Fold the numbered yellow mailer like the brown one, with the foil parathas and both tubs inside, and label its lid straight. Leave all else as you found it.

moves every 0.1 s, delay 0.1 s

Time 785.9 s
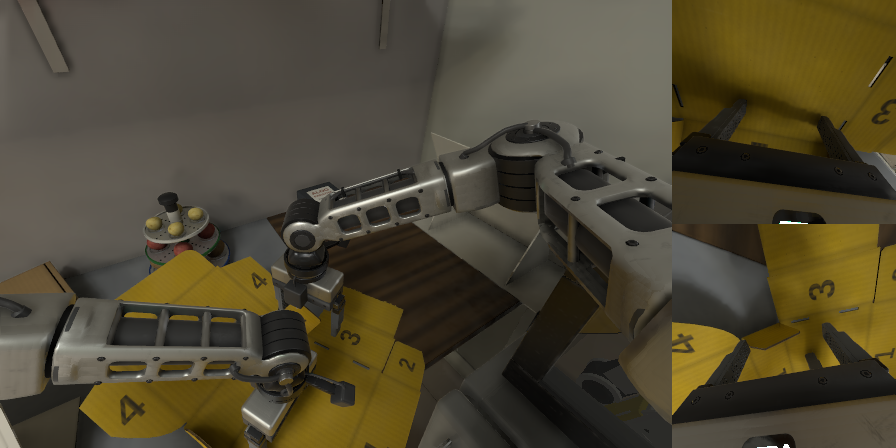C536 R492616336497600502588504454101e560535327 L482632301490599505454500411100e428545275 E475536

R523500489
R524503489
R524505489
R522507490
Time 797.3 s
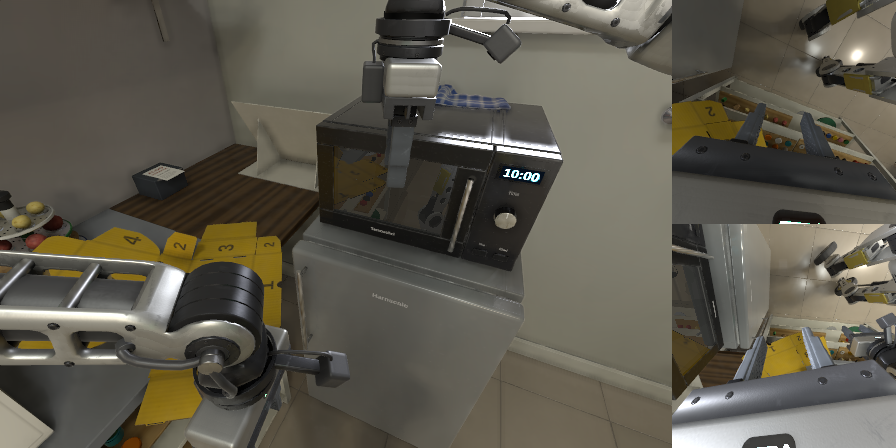C536 R521542335500600500491500400050e590506308 L482601284500600500475500403049e415528267 E475536

B565503550
B563503549
B559503546
R500500499 B552502541
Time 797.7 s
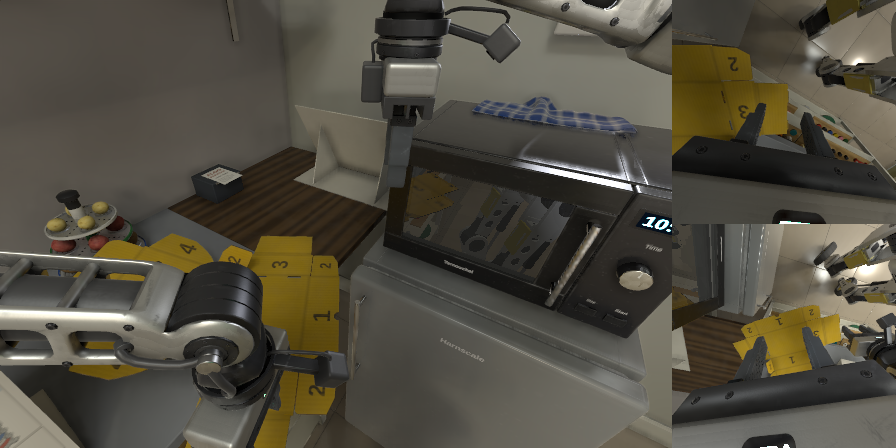C536 R521542335500600500491500400050e590506308 L482601284500600500475500403049e416528267 E475536

B544502535
B535501527
B524500518
B512500509
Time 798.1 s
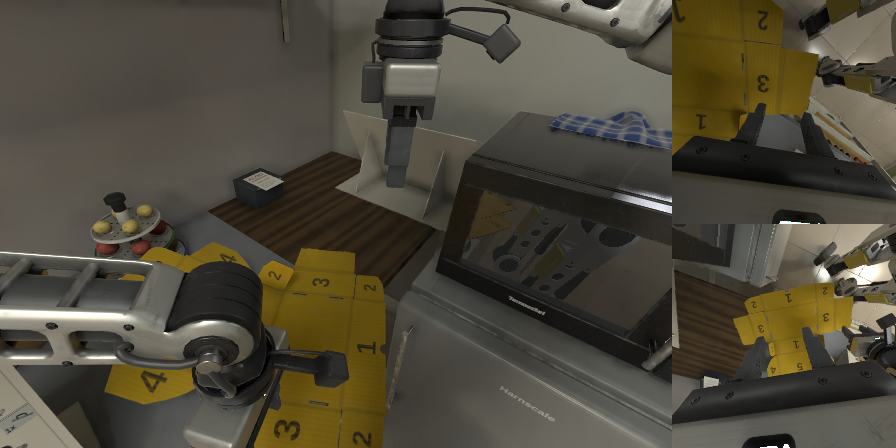C536 R521542335500600500491500400050e589506311 L482601284500600500475500403049e415528268 E475536

R503499498 L502500499
R502499498
hold
hold
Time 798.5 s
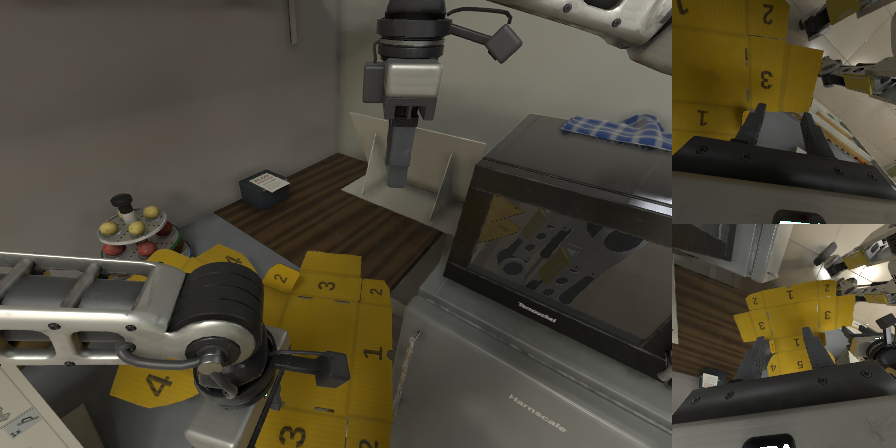C536 R522542335500600500491500400050e588506313 L482601284500600500475500403049e413528269 E475536

hold
hold
hold
E510509
E532529
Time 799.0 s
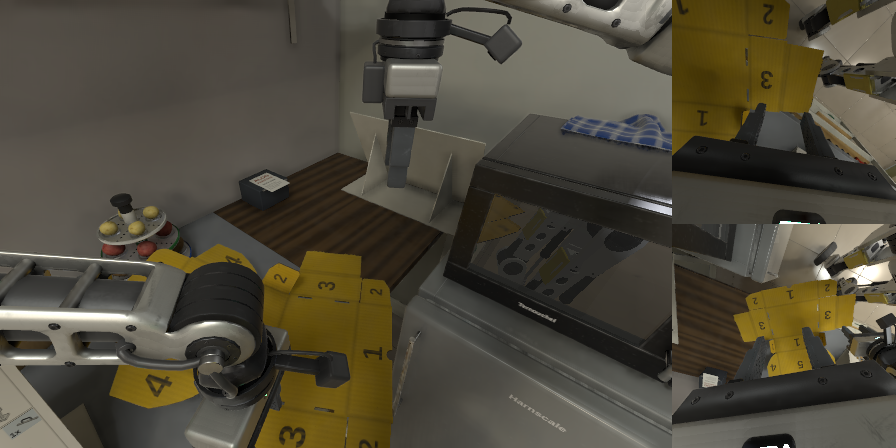C536 R522542335500600500491500400050e588506313 L482601284500600500475500403049e413528269 E475536

E554550
E560557
E545543
hold
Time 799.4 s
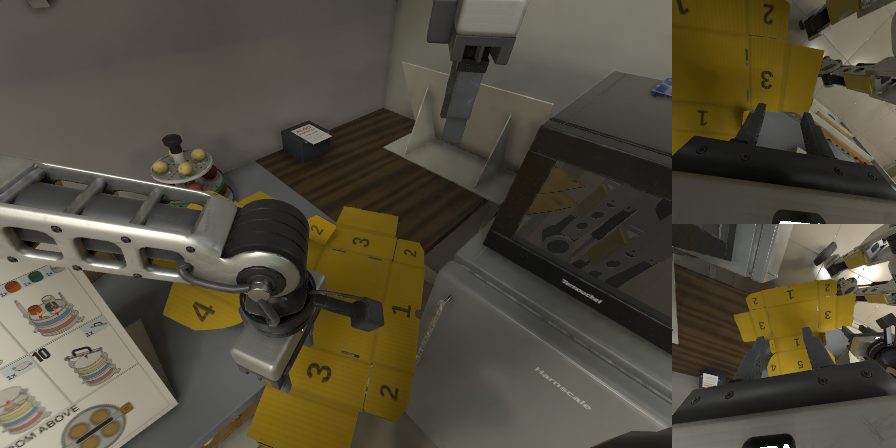C545 R540538332500600500474500403050e602503299 L492597289500600500459500409049e422524286 E485545

hold
hold
hold
hold
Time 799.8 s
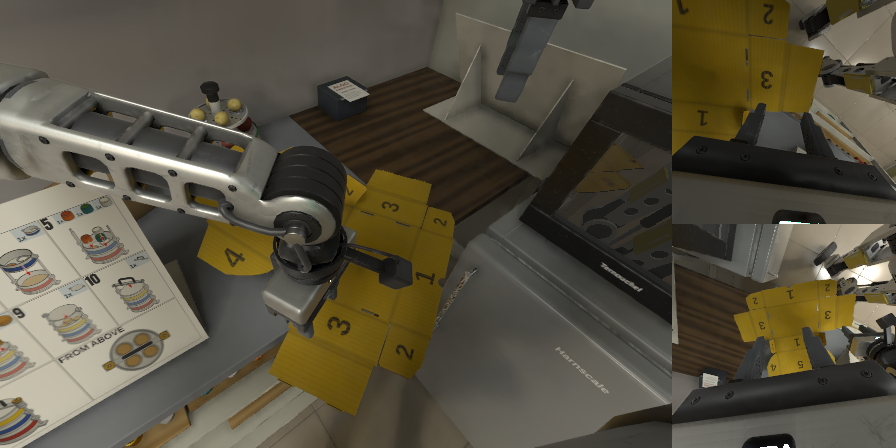C550 R549537329500600500466500406050e607501291 L497595291500600500451500413049e427522294 E490550

hold
R502513507 L506502498500499500500
R504527514499501500500 L513505497501499500500
R506538521 L519507496501499500500
R507543524499501501500 L522508495501498499500
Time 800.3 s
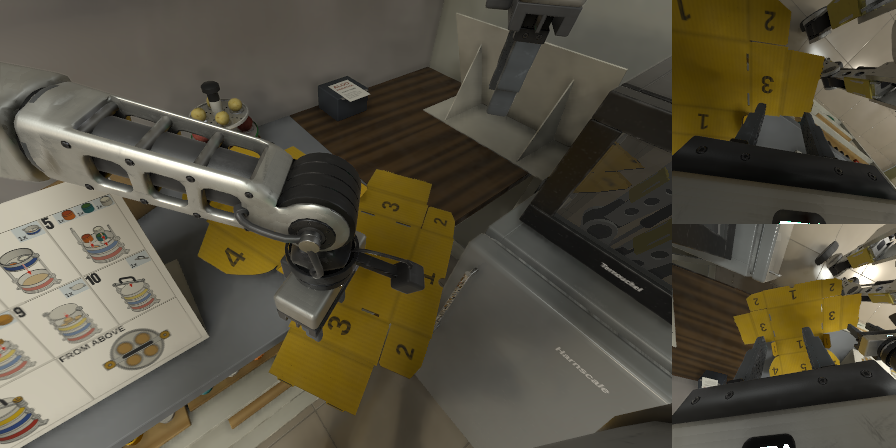C550 R550544333500600499465499406050e607503292 L501597290500600501452501412049e430523294 E490550

R507546525e499516507 L522508494501498499500
R508547525499501501500e497514508 L522508494501498499500
R507546525 L523509495
R507546525 L523510494501499499500
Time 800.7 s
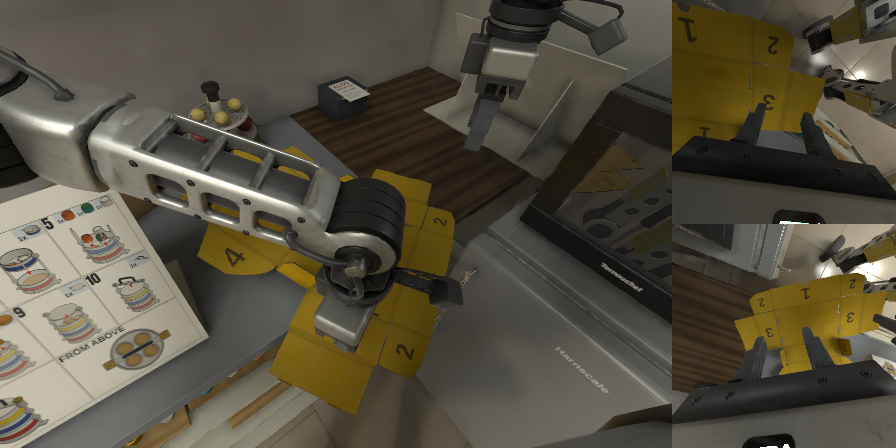C550 R553565344499600497464497407050e607510296 L511600288501600502455502411049e440526296 E490550

R507546525500501500500 L521511494501498500500
R507546525499501500500 L520512495501498500500
R507546525499501501500 L518515496501499499500
R507547525e484517513 L516517496501499499500
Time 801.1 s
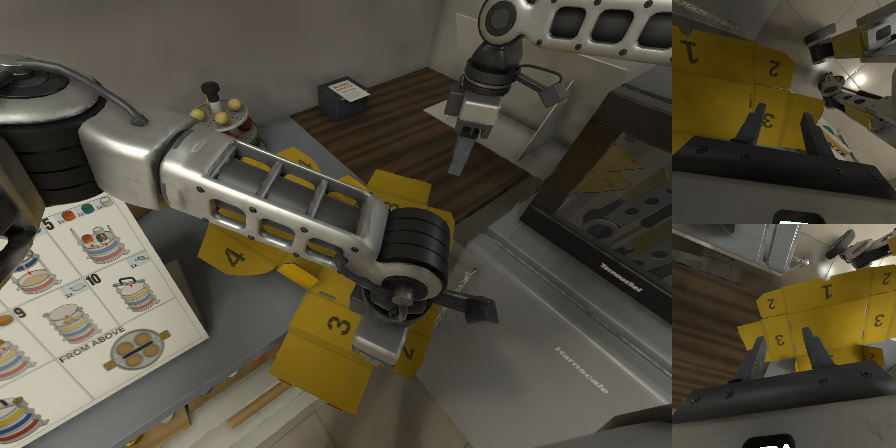C550 R556585355499600496463496407050e602519301 L520606285501600503457503410049e450530297 E490550

R506547523500501500500 L512520497501498499500
R505547521500501500500 L507522498501498499500
R504550515499501501500 L503523499501499499500
R502550509 L501524500501499500500
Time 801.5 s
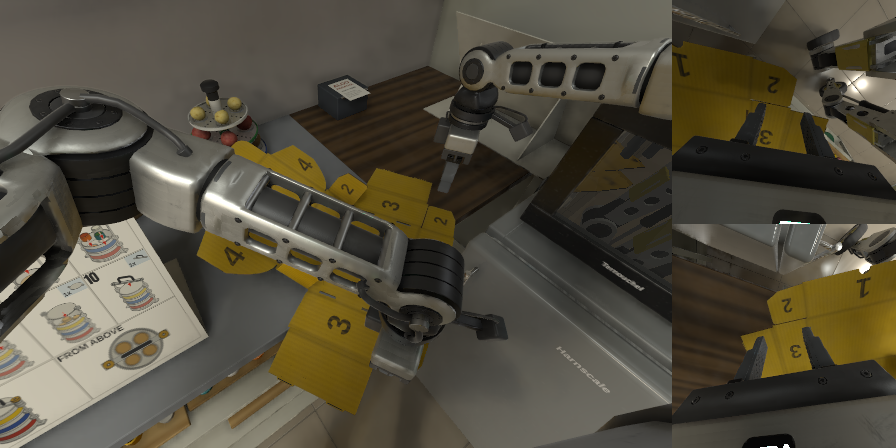C550 R559605365498600495462494408050e595527307 L524614284502600505459505409049e456535296 E490550

R500541504 L500520500501498500500
R500529501500501500500 L499514500501498499500
R500515500
L500502500
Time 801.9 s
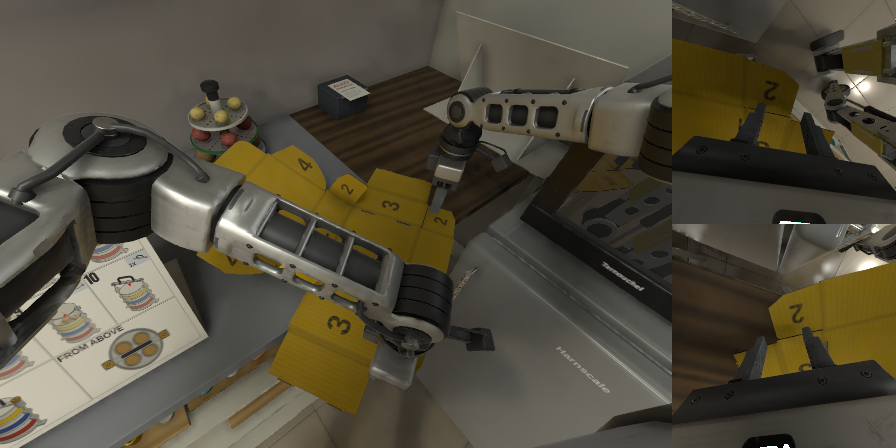C550 R559621366498600493461493408050e589538309 L524622284503600506461507408049e457540295 E490550

hold
hold
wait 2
R499508499499500500500e495501501 L500507502501500500500
R498515497 L500514505
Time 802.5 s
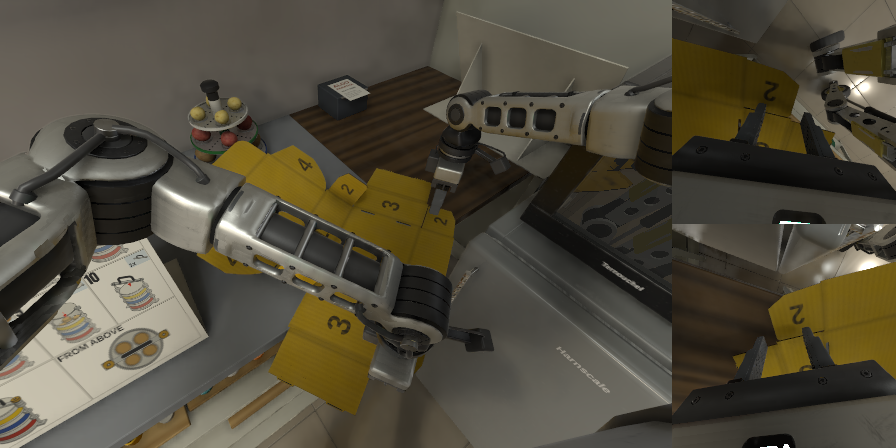C550 R559622366498600494461493408050e588538309 L524622284503600506461507408049e457540295 E490550

R497514497 L500514505
R498509497500501501500 L501509504
R498504495 L502505504
R498502493500500500500 L503501505
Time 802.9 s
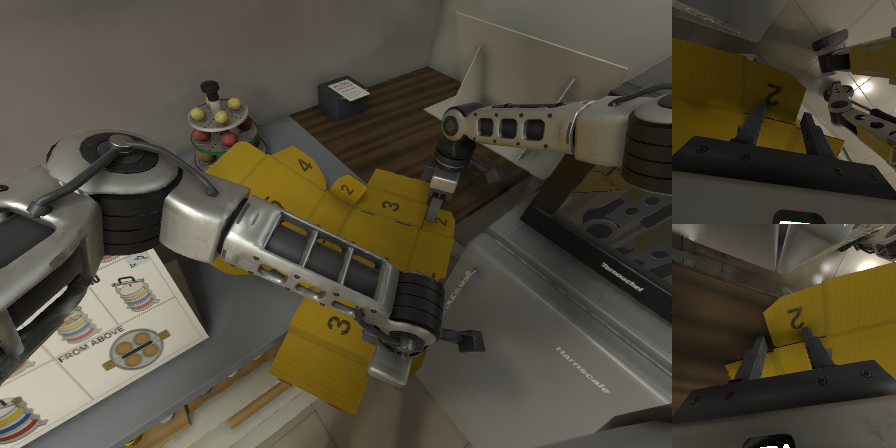C550 R558627365497600493461492408050e586541309 L525627286503600507461507408049e458543294 E490550

R497502492 L503500507
R497502492 L503500507
R497502493 L502500504499500500500
R498502495499500500500
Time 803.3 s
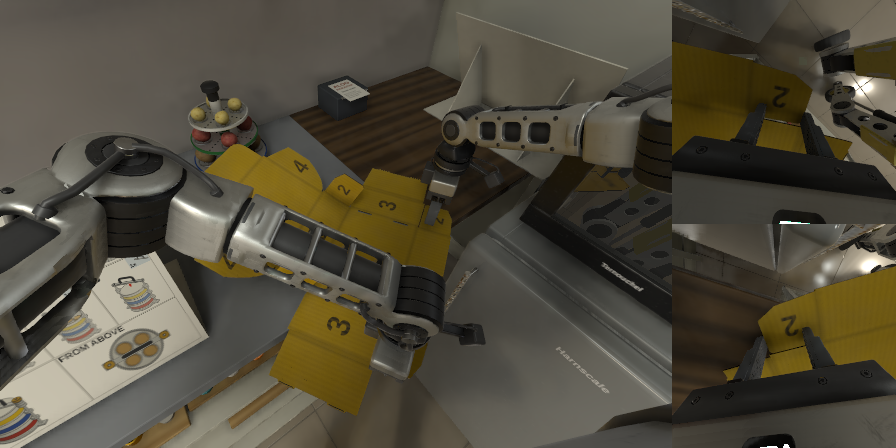C550 R558627363497600494460494408051e589540309 L526628289503600507461507408049e459543294 E490550

hold
hold
R496500500498498501500 L499496497503499499511
R494500503498497501500 L498492495506498498521e496498501
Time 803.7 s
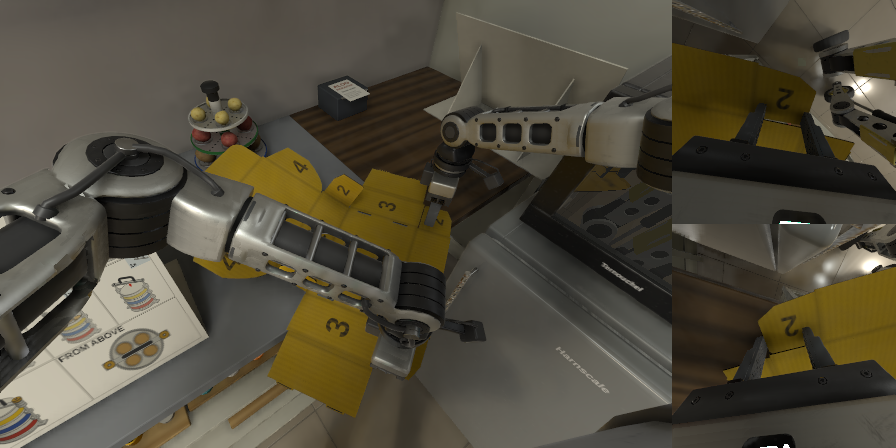C550 R558627363498600495460494408051e589540309 L526628289503600506461507408049e459544294 E490550

R494500504 L498495495507498498500
R498501502 L499500497506499498500
R500501500500500500500 L500505499503500498500e498505499
L500508501e496510498
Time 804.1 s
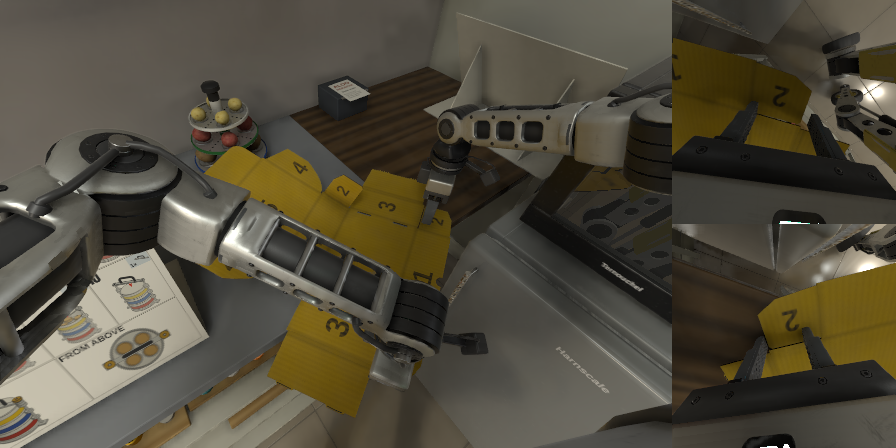C550 R556627364497600493463493407050e587540310 L525626287506599515463516408070e458543295 E490550

L500506501e498509498
hold
hold
hold
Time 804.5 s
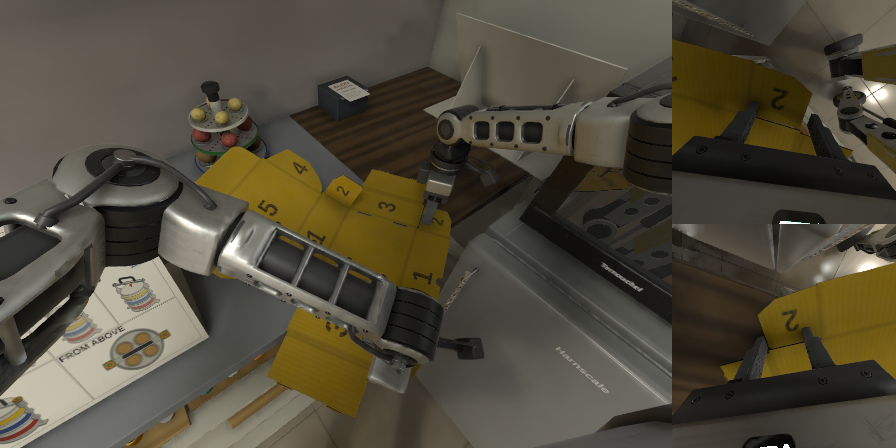C550 R556627364498600494463493407050e587540310 L525628287507599516463517408070e457546294 E490550

L500500505
R499501499 L501500509
R499501498 L502499508
R498501497 L502499505
R498501496 L502499504
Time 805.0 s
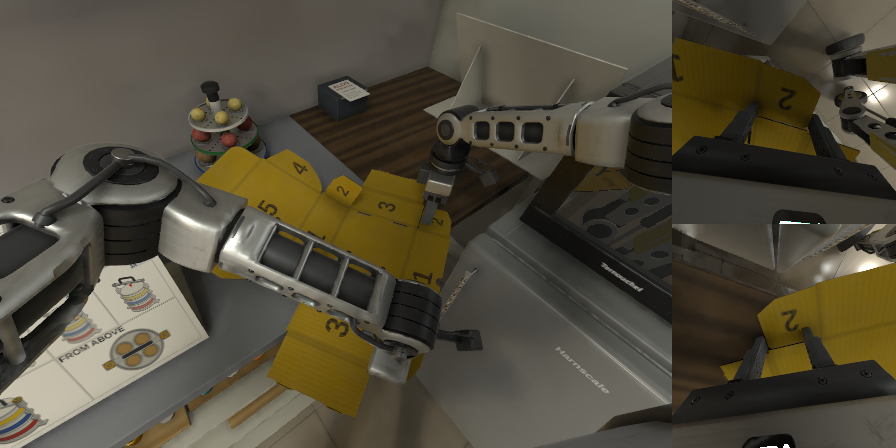C550 R556627364498600494463493407050e587540309 L526628290507599516464517408070e457546294 E490550

R498500495 L502498504
hold
hold
L501499505
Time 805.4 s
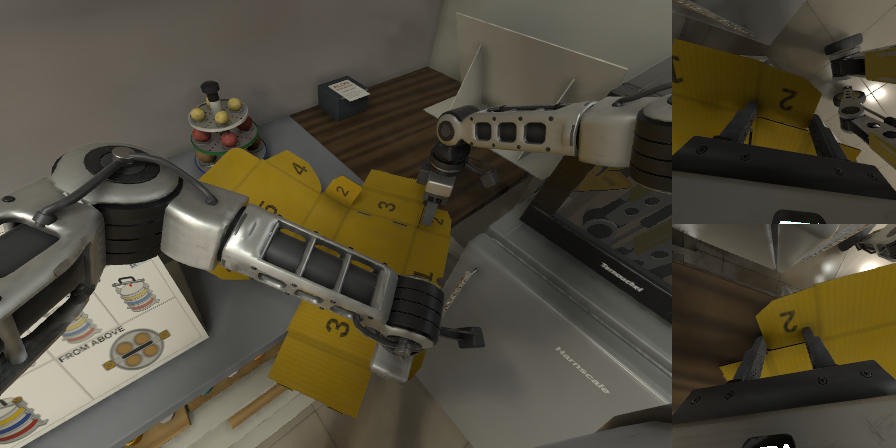C550 R556627363498600495463494407051e588540309 L526628290506599514463516408072e457546294 E490550

hold
R497501496499501501500 L499499505502501500496
R497500493499504501500 L491498505502504500500
R497499488498508501500 L481498505501508500494
R498499484498511501500 L474499506500511500500
R499500481498513501500 L471499507500513500495
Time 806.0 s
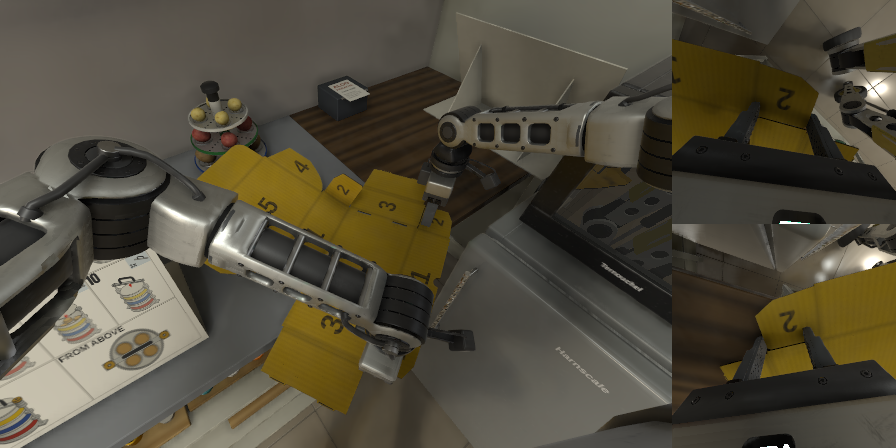C550 R556627362497600495457495410052e589539308 L522627289506599513457515411065e453544295 E490550

R500501479498513500500 L471499507500513500500
R499501478498513501500e512494495 L472499508501513500494
R497500479498514501500 L471500509501514500500
R495500478498514501500 L471499511500514500494
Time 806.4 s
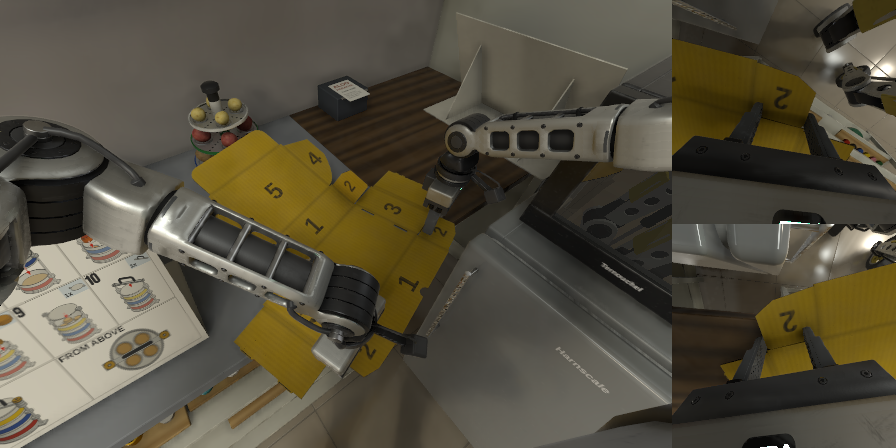C550 R557626355497600496440495420052e596537305 L509627290508599510441512420058e441540295 E490550

R494500477498514501500 L472499511500514501500
R494500477498513501500 L474500511501513501496
R494500479498511501500 L479500510501511500500
R494501482497509502500 L484500509501509500500
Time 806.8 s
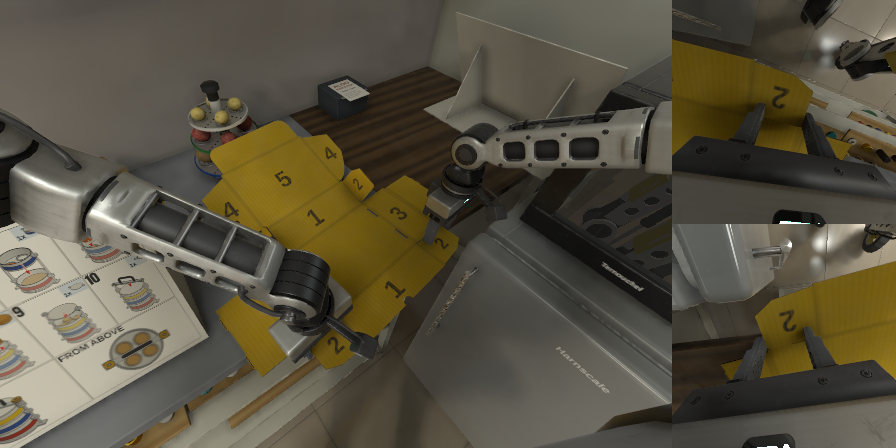C550 R557626347496600498425495434052e601535302 L496627293508599506425510434052e430535294 E490550

R494501488497505502500 L492501507501505500500
hold
hold
hold
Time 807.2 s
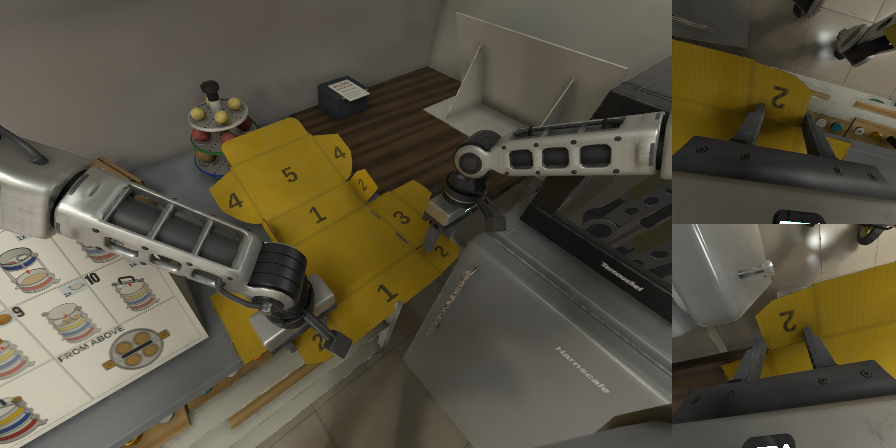C550 R556626343495600497420495441052e603534301 L491627295508600506420510441051e426533293 E490550

R495499498501500499500 L502499506500500501500
R494498498503501496500 L501497508498501503500
R494497499504501493500 L502497509496501506500
R494497498506500491500 L503497508495501508500
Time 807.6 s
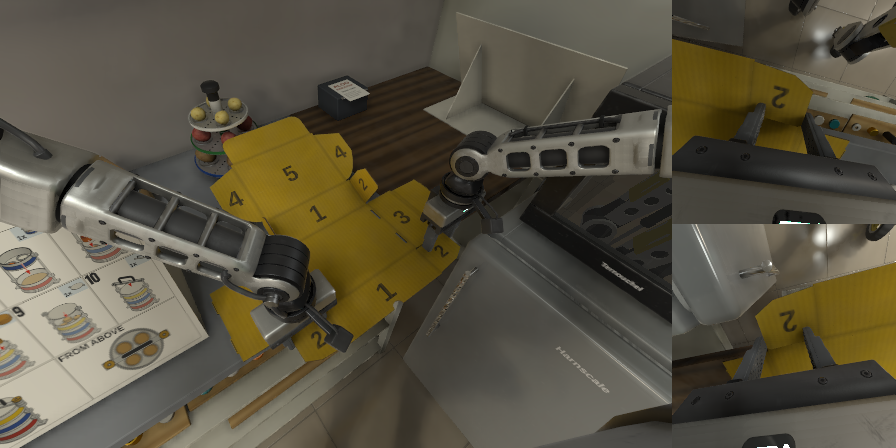C550 R556626344501600501419501442052e602534302 L490626296504600502419505441051e427532294 E490550

R494497498507500491500 L504496507494500509500e522496505
R494496498506500491500 L504496505494500510500e524497505
R494495497506500491500 L504496505494500510500e523500504
R494494497505500492500 L504495504494501509500e521501503
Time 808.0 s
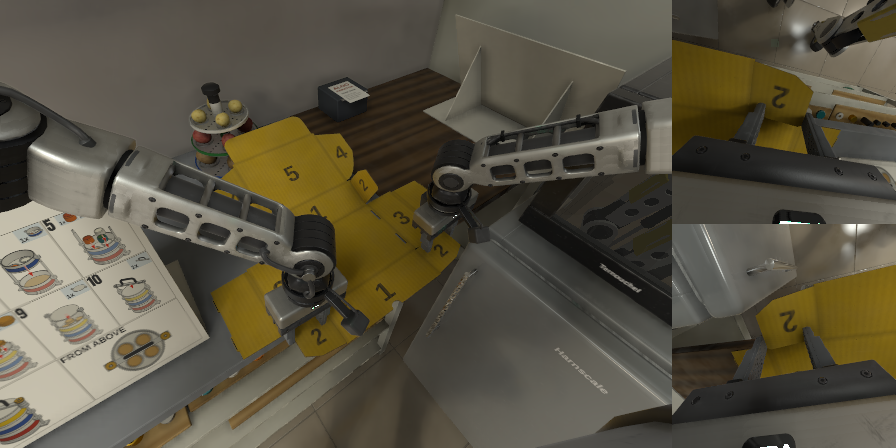C550 R556624344517598512420521443052e599532304 L490625297489599492420486442051e435531296 E490550

R494496497503500496500 L504496503496501505500
R495499498
L503500502501500500500
hold
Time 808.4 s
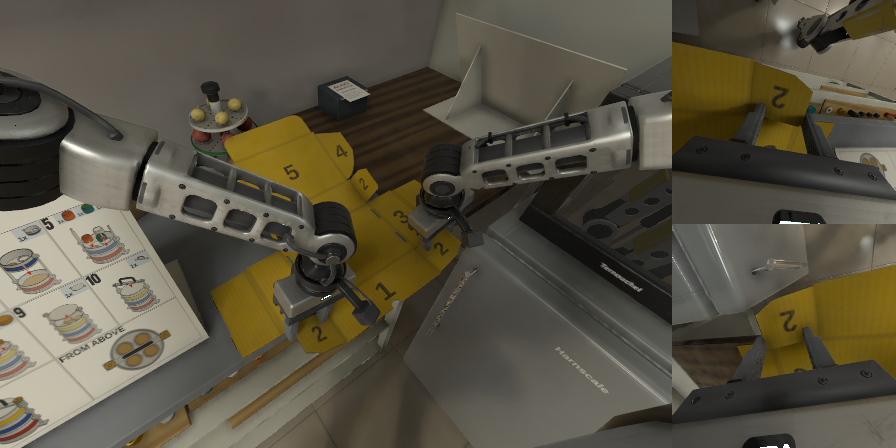C550 R556623343524596517422529445051e596531306 L491623297481597486421476443051e441531296 E490550

hold
R494497497500499499500 L505497504498500502500
R492493495502499497500 L506493505495500506500
R491491494503499496500 L507492506495500508500
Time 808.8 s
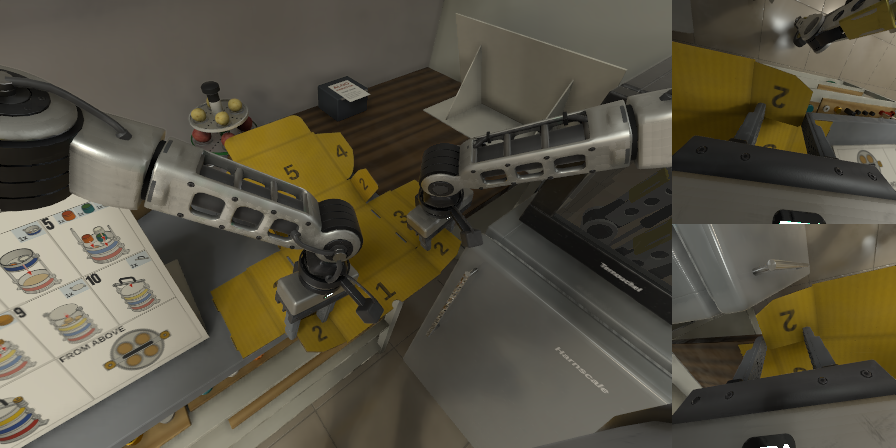C550 R555621343526595518423532445052e596531306 L491622297477596483422471444051e442531297 E490550

R491492494503500496500 L508492506496500507500
R491494495502500497500 L508493506497500504500
R492497496500499500513 L507496505500500500513
R500504501495499507500 L499503500505501493500
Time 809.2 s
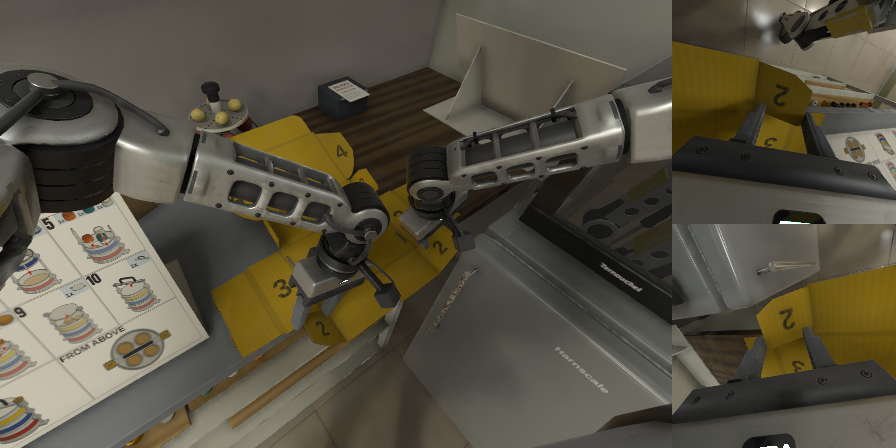C550 R553618342532592523425540447052e593529308 L493618299468592477426460446051e450532297 E490550

R509511508491500513514e519501489 L491510494509501487523
R510515508489500516500e518503489 L490514493511500485500
R505517504489500516500 L495516496512499484500
R502514501489500516500 L499514499511500484500
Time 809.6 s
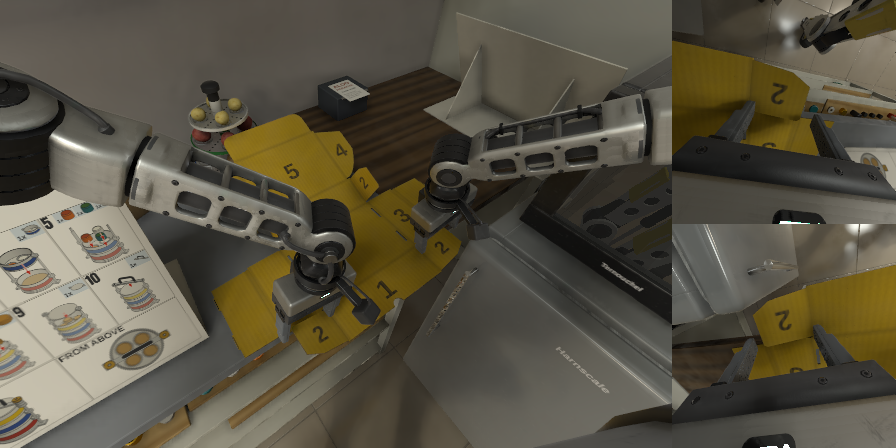C550 R555622343514598510420517442078e598529305 L491622297486598490420482442078e440529296 E490550

R499508500489500516486 L501509500511500484486
R498503498489500516500 L502503501511500484500
R497498498489500516485 L503498502511500484472
R497492498489500516500 L503492502511500484500
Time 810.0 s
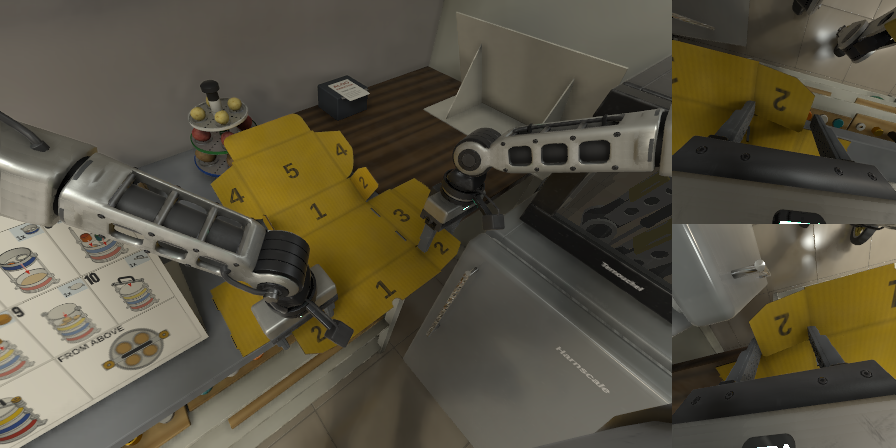C550 R555625343490599493419488442051e602534301 L491625297510599507420512442078e428530294 E490550

R497486497489499515500 L504486502511500485500
R491480492490499512500 L509478508510500487500
R487476490493499509491 L512474510507500491491
R484476488495499507500 L514475512505500494500e498487500
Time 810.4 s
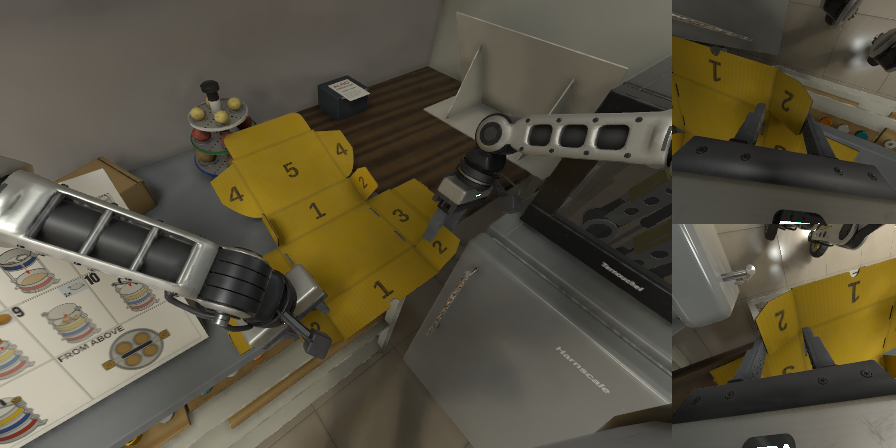C550 R554618342471594480424465446043e605536299 L493618298529593521424536445042e415531289 E490550

R482481487496500504492 L516481513503500496492e506489504
R482486488498500502500 L518486514
R482491486499500501494 L519491514501500499494
R480497485e498496502 L520497515
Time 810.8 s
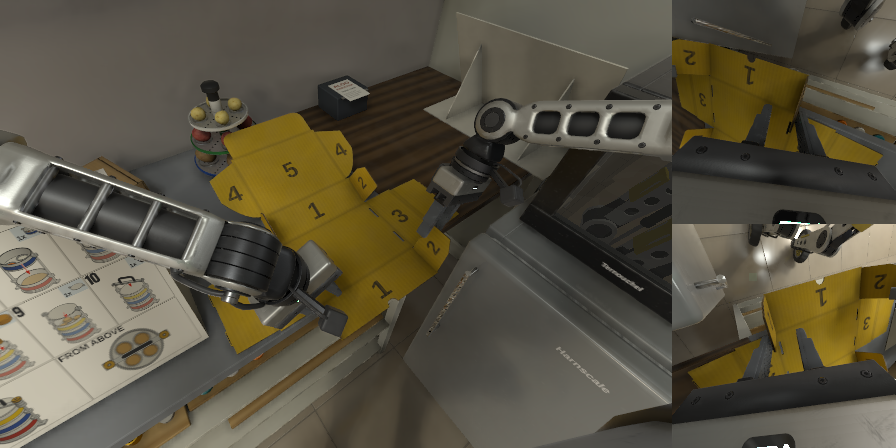C550 R546610337466591476426458447028e607534298 L501610304534591524426542447028e417527290 E490550

R479503485e496497504 L520502515
R479510485 L520509515
R481515486 L519515514
R485519489 L515520511
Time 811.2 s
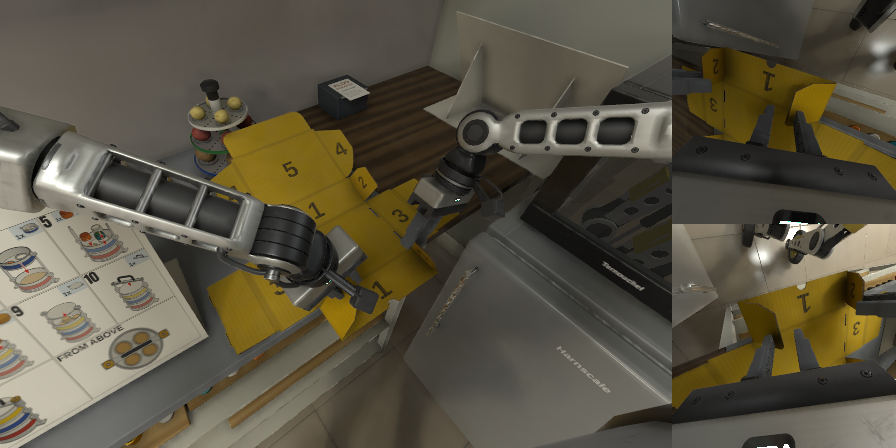C550 R537612330466591475426458447028e605533299 L509612310534591525427542447028e425528293 E490550

R490523492 L510522507
R495521496 L505520504
R498517498 L502516502
R499510499 L501511501
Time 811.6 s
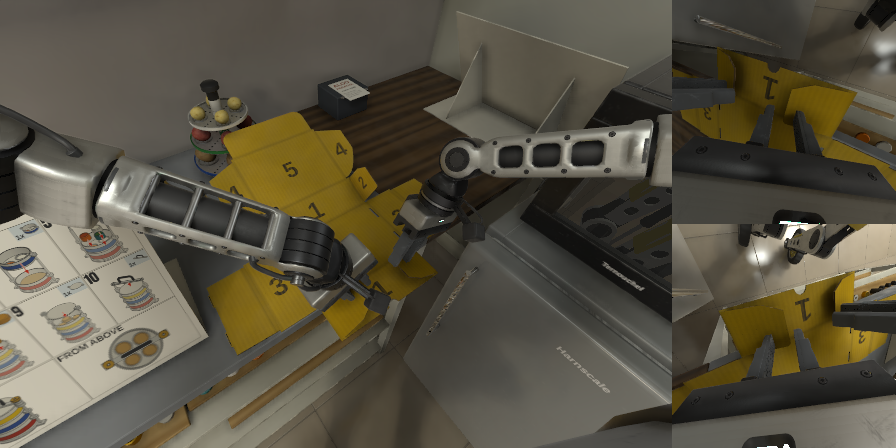C550 R533621327466591475426458447028e602537301 L513621313534591525427542447028e431535294 E490550

R500503500500500499503 L500504500500500501503
R504489503502500498500 L496490497499500503500e500487501
R508475508503500496500 L491475495498500505506e499473502
R508463516504500495500e505480499 L483463498498500505500e490464500
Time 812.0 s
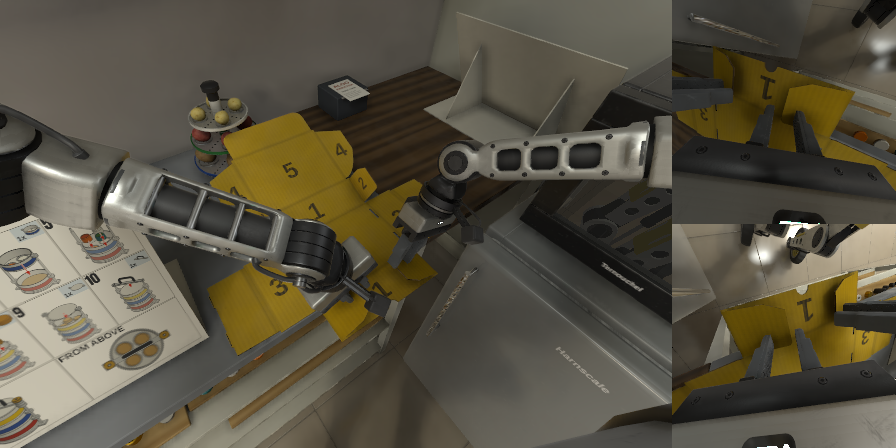C550 R534620328468592477425460446031e602537301 L512620312532592524425540446028e432535294 E490550

R505460523503500495505e496479505 L476460502498499506508
R501465535503500495500 L467464511498499506500
R501477541503500495503 L460476513497500506503
R511488544504500495500 L455488504497500506500
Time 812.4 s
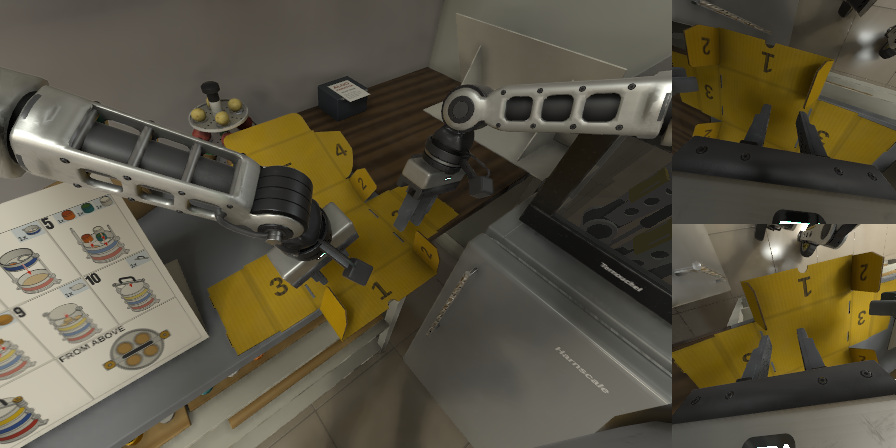C550 R536604340475595482423469445039e601529303 L500604315523595521423531445039e426520293 E490550

R524498542504500495500 L452499490498499506500
R533506538503500495500 L453506480498500506500
R537510535503500495505e491503504 L455510476498500506505
R538513533504500495500 L456513475498499506500
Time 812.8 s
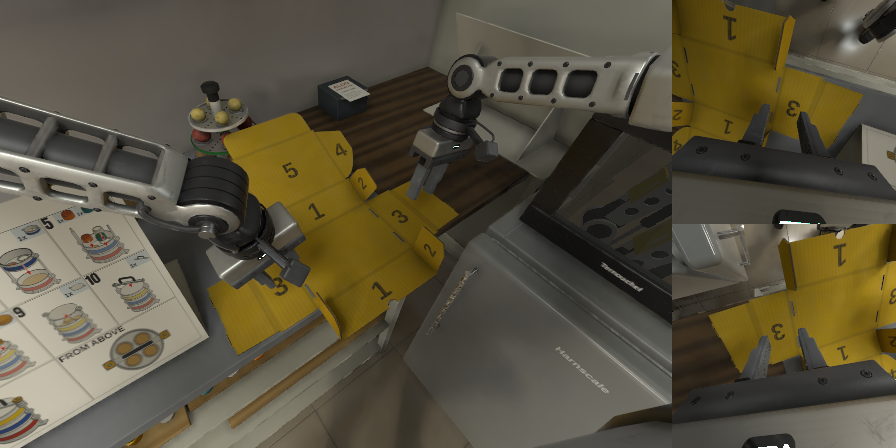C550 R546604358482597486421477443044e594530307 L480604310515597518420523444044e412515286 E490550

R537517532504500495503 L458516476498499506503e475506483
R531527528504500495500 L464525480497500506500e475524484
R523534523504500495503 L472533486497500506503e482535489
R513533515505500494500 L483533493498499506500e496529499
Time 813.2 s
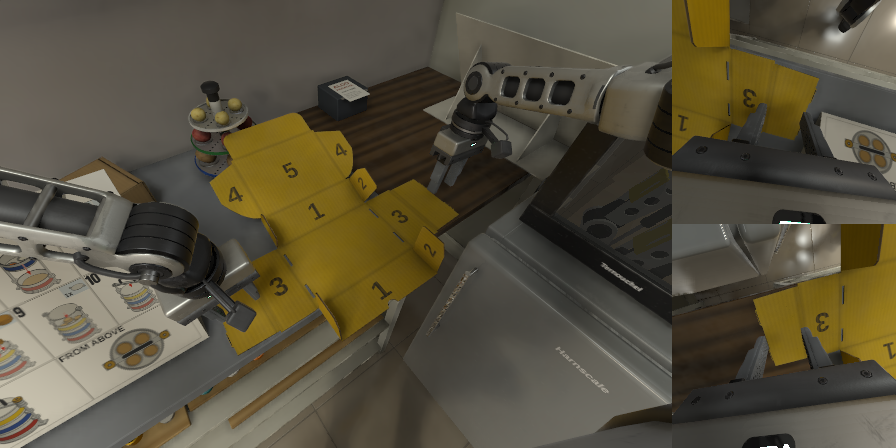C550 R561613371488599491420486442050e588534310 L463613300506599514419514443050e400519279 E490550

R505527507504500495500 L492527498498499506500
R501516502503500497500 L498515500499500504500
hold
hold
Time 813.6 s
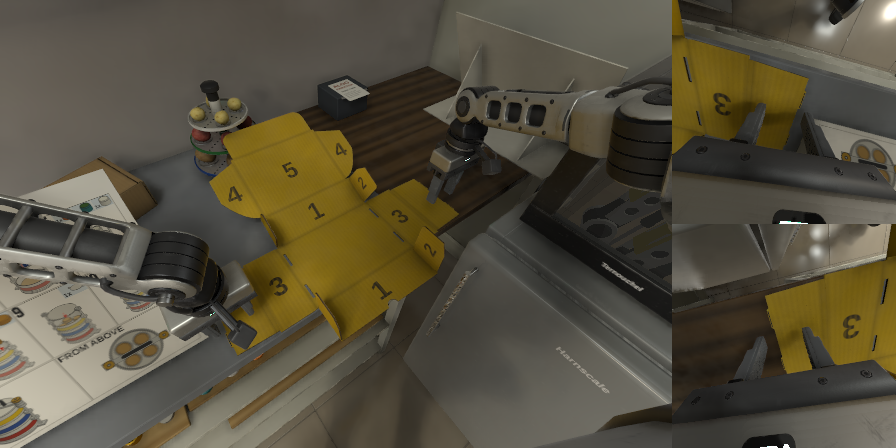C550 R563623373494600496419493442050e583540311 L460622299500599513419507442050e401528279 E490550

hold
R497507499500501500500 L498506503500501500500e499509498
R495513498500502500500 L495512506e495515495
R495513497 L496512505500501500500e497515496
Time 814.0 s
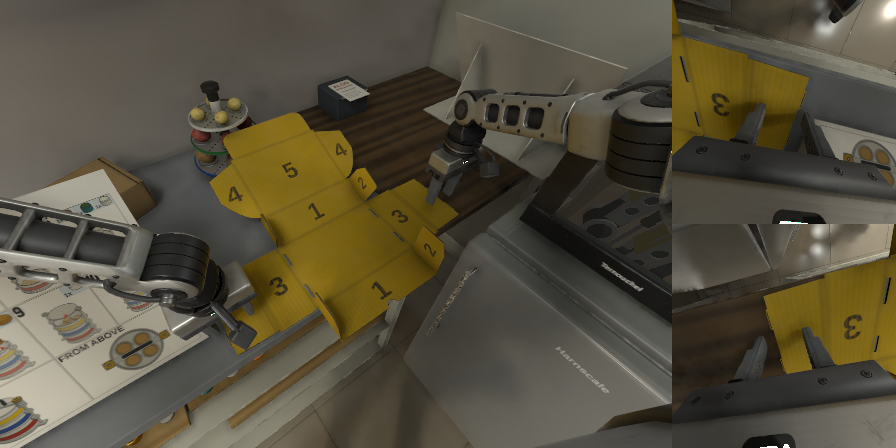C550 R562624373494600496419493442050e583541311 L459624300499599513418507443050e400530279 E490550

R497508498 L500508503e501508500
R497504498 L504504503
R495502497 L505502504
R494501496 L507501505
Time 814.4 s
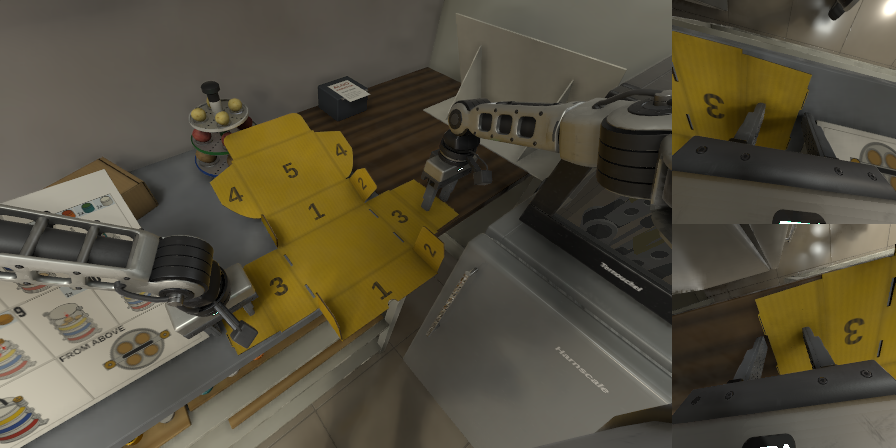C550 R561627372495600497418494443051e582543311 L459627301498599512418505443051e400533279 E490550

R493501494 L508501504500500498500
R496499490499499501500 L509500495498499497500
R498498485499498501500 L510498484496499495500
R498497482499498501500e516490495 L512498478496499494500
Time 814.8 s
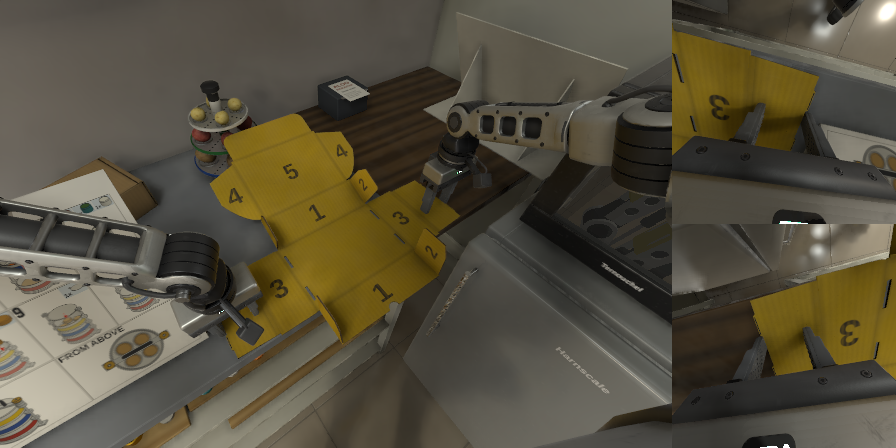C550 R560627369496600497418494443052e584541310 L461627300500600509419505442052e402534280 E490550

R498498482499498501500 L511498480496498495500
L508499488497499496500
R496500495499499502500
R495500497
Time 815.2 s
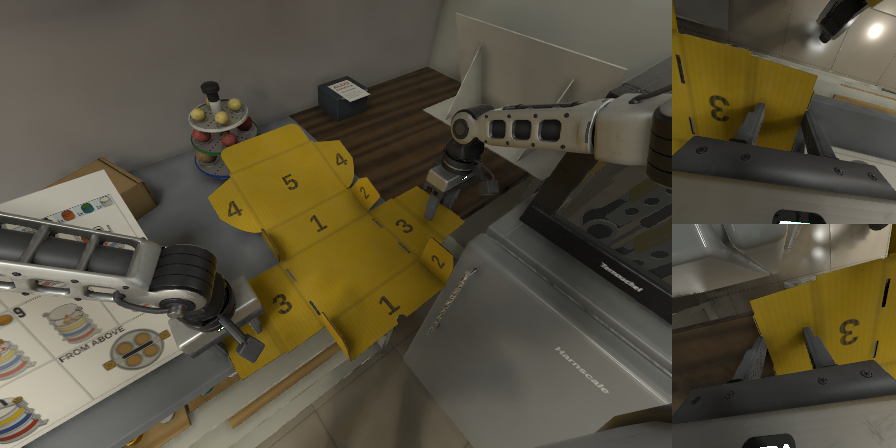C550 R561627365496600497419495441051e590538308 L463627293504600504420505440051e400535279 E490550

hold
R495500497499500501500 L503498502500500499500
R492497495502500496500 L506496504497500503500
R489493493506499491500 L509492507494500508500
R487489492508499489500 L512487509492500512500
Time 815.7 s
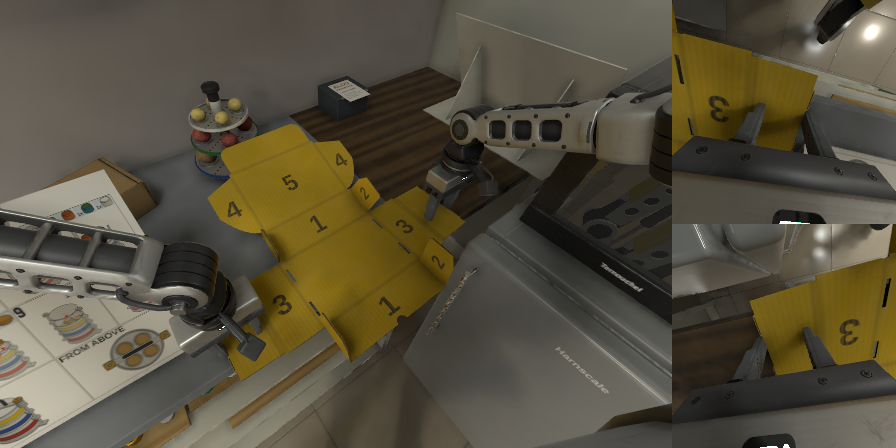C550 R561626364499600499419499441052e591537308 L463627292501600500420501440052e402535280 E490550

R486488491509499488500 L513484510491500512500
R485488490509499487507 L514484511491500512500
R485489490509499488500 L515485512492501512500
R485492490507500489500e489496505 L515488512493501510506
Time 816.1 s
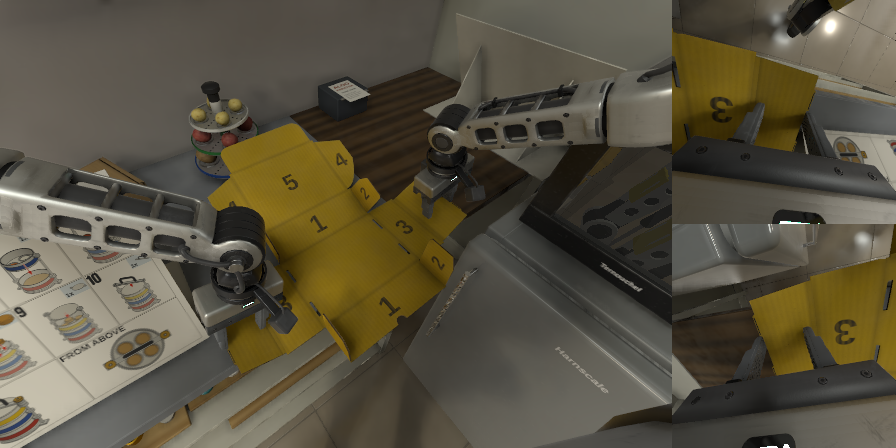C550 R559620363521597516422526443053e590530309 L465621294479596484423473442054e416532289 E490550

R489496493505500492511e491500504 L511493510495500507511
R500508501498499502500 L499506501502500497500
R515515512492500511514 L484515489509500489527
R515517510489500515500 L486518488512500484500
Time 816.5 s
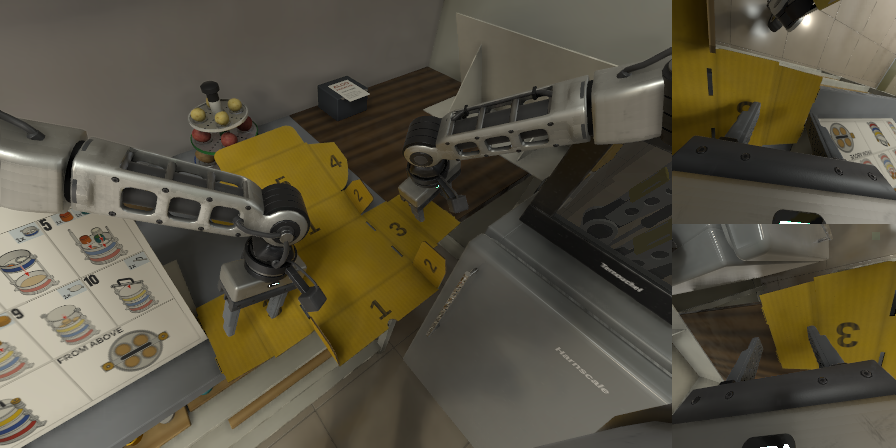C550 R556618361530593523426538445064e587529310 L468618296469592477426461445064e424532292 E490550

R507517505489500516500 L494517495512500484500
R501514501488500516500 L499514499511500484500
R499509499488500516486 L501508500511500484486
R498503498489500516500 L503503501512500484500
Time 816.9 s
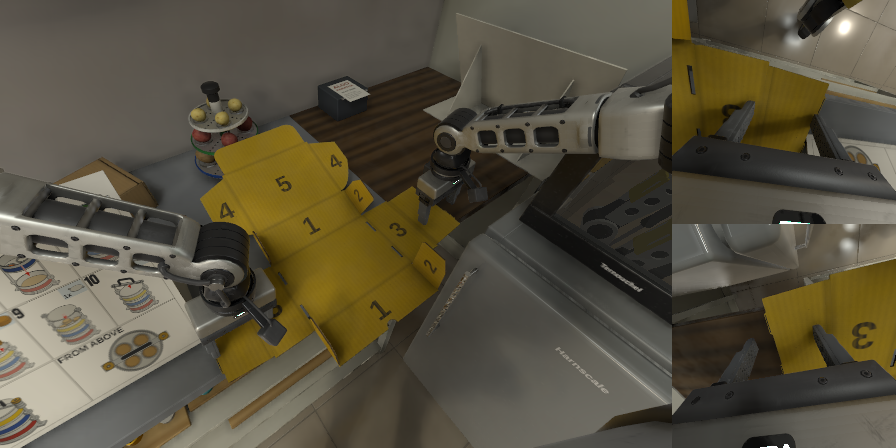C550 R560626364508600505420510441077e591536308 L464626293492599494420490441078e408534284 E490550

R497498498489500516487 L503498502512500484486
R497492498489499516500 L503492503511500484500
R497486498489499515500 L503487503511500485500e476498475
R493480495492500511500 L507480505509500489500
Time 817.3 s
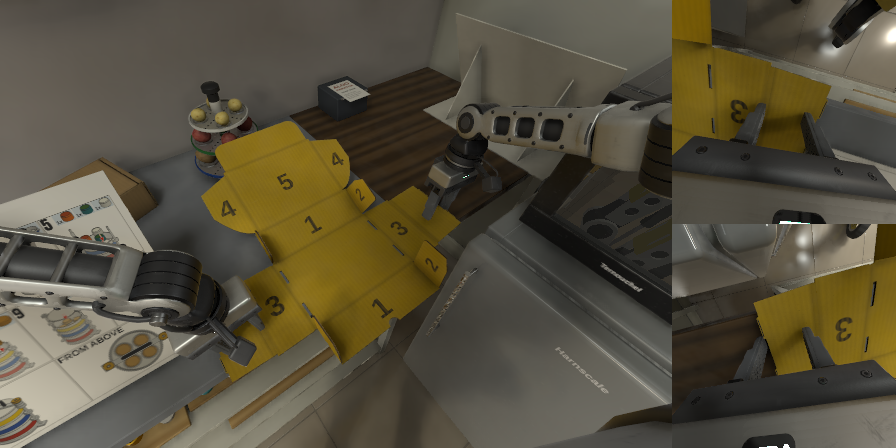C550 R559625363484598488421480442050e590542307 L465625294516598511421519441050e395535274 E490550

R489477493496500506495 L510477507504500494496
R487479491502500496500 L513480510497500503500
R485486489508500488488e512476498 L514487511492500512488
R486494489511500485500 L513494511489500516500
